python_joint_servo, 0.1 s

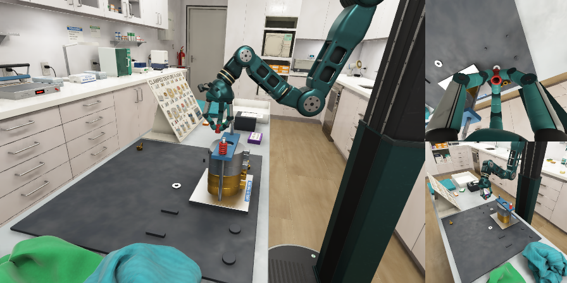R joints -3 10 117 15 -88 161, 468 47 1028, 1 0 -100, -89 -45 -1, 13, tips 0 -14 151, 13 8 152, -13 8 151. Torso joints 827. Base. Camera 397 826 1287, 10 -92 -38, -99 -13 5
arm.servo_j([-0.047, 0.167, 2.040, 0.264, -1.544, 2.808])
arm.gripper.move(0.013)
arm.move_thumb(0.000, -0.014, 0.151)
arm.move_index(0.013, 0.008, 0.152)
arm.move_middle(-0.013, 0.008, 0.151)
torso.move(0.827)
base.move(0.000, 0.000, 0.000)

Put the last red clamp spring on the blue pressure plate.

arm.servo_j([-0.124, 0.205, 2.159, 0.282, -1.705, 2.842])
arm.gripper.move(0.027)
arm.move_thumb(0.000, 0.014, 0.132)
arm.move_index(-0.024, -0.013, 0.120)
arm.move_middle(0.020, -0.012, 0.123)
